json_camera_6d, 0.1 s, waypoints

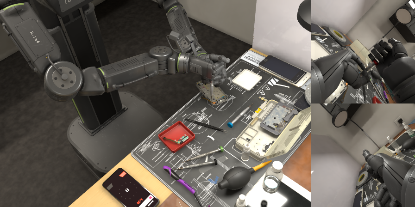R 211 -131 883, 93 -33 15, 34 66 -67, 0, tips 46 84 65, 19 39 47, 4 38 45, -11 35 39, -24 37 54. L 171 -56 927, -23 75 -62, -97 -10 23, 1, tips 16 -28 91, 16 -45 92, 6 -38 52, -9 -35 47, -18 -35 43. Base. Camera 763, -11 -65 -75
{"right": {"position": [0.211, -0.131, 0.883], "rotation": [-0.121, -0.678, -0.725, 0.337, 0.659, -0.672], "gripper": 0.000, "thumb": [0.046, 0.084, 0.065], "index": [0.019, 0.039, 0.047], "middle": [0.004, 0.038, 0.045], "ring": [-0.011, 0.035, 0.039], "little": [-0.024, 0.037, 0.054]}, "left": {"position": [0.171, -0.056, 0.927], "rotation": [-0.112, -0.654, -0.749, -0.967, -0.101, 0.233], "gripper": 0.001, "thumb": [0.016, -0.028, 0.091], "index": [0.016, -0.045, 0.092], "middle": [0.006, -0.038, 0.052], "ring": [-0.009, -0.035, 0.047], "little": [-0.018, -0.035, 0.043]}, "base": [0.000, 0.000, 0.000]}

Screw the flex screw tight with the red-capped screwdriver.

{"right": {"position": [0.211, -0.131, 0.883], "rotation": [-0.117, -0.668, -0.735, 0.338, 0.670, -0.662], "gripper": 0.000, "thumb": [0.046, 0.084, 0.066], "index": [0.020, 0.041, 0.047], "middle": [0.004, 0.040, 0.044], "ring": [-0.011, 0.037, 0.039], "little": [-0.024, 0.037, 0.053]}, "left": {"position": [0.169, -0.054, 0.927], "rotation": [-0.109, -0.654, -0.749, -0.915, -0.228, 0.332], "gripper": 0.000, "thumb": [0.015, -0.036, 0.087], "index": [0.018, -0.038, 0.087], "middle": [0.006, -0.038, 0.052], "ring": [-0.008, -0.034, 0.048], "little": [-0.018, -0.034, 0.043]}, "base": [0.000, 0.000, 0.000]}
